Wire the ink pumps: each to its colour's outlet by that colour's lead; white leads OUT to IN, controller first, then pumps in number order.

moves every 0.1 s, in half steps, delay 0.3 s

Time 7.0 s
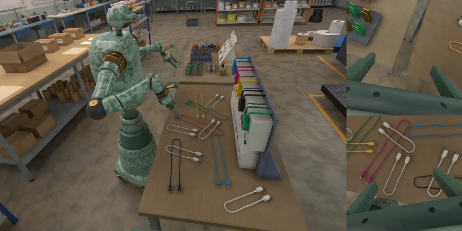C535 R498650474551585513518504402110e408618432 L499657664567574498497500400110e397635691

R484514471495516489500e455534532
R487510480497512494500e471522522
R493506489499508496500e484510512
Re493506505
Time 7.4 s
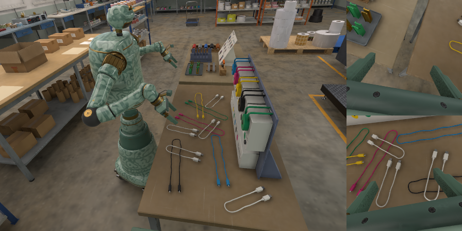C535 R496656468564577503503501400110e395632440 L499657664567574498497500400110e397635691

hold
R498500500
hold
R500500500500498502460
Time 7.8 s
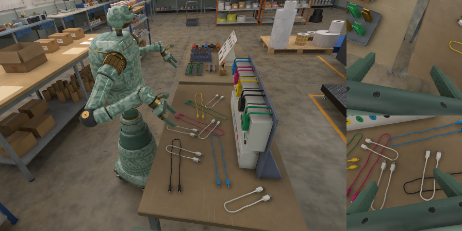C535 R494657465567574498497500400110e391635443 L499657664567574499497500400110e397635691

R506504503499496504460
R513512506499488508460
R527528512500474516460
R534540515498460526467
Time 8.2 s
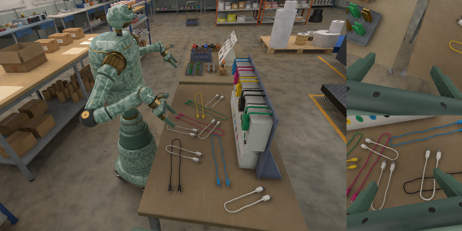C535 R494657465567574498497500400105e391635443 L499657664567574499497500400110e397635691

R533546513496452532500
R520546503491448535500e588420460
R499544490487444535500e574440476
R480540481485444534500e552474491
